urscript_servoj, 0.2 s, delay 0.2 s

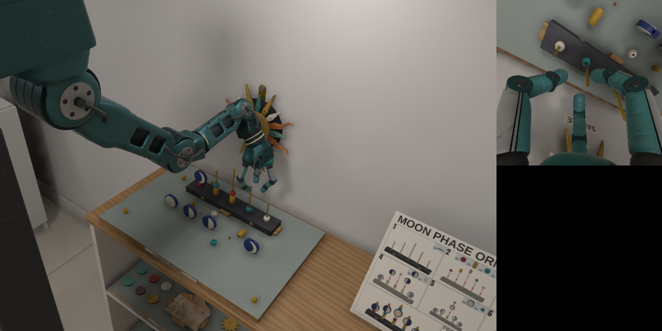R joints 6 40 56 -40 -91 -95, 599 -124 168, 5 -1 -100, 4 100 -1, 36, tips 0 -26 152, 23 13 152, -23 13 152. Torso joints 824. Base. Camera -302 -552 952, 72 37 -58, 50 -86 8
servoj([0.1005, 0.7055, 0.9846, -0.6998, -1.5832, -1.6578])
rq_move(193)
set_thumb([0.000, -0.026, 0.152])
set_index([0.023, 0.013, 0.152])
set_middle([-0.023, 0.013, 0.152])
set_torso([0.824])
set_base([0.000, 0.000, 0.0000])

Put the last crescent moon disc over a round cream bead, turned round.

servoj([0.1353, 0.7176, 0.8899, -0.6487, -1.7820, -1.1651])
set_thumb([0.000, -0.026, 0.153])
set_base([0.000, 0.000, -0.0003])
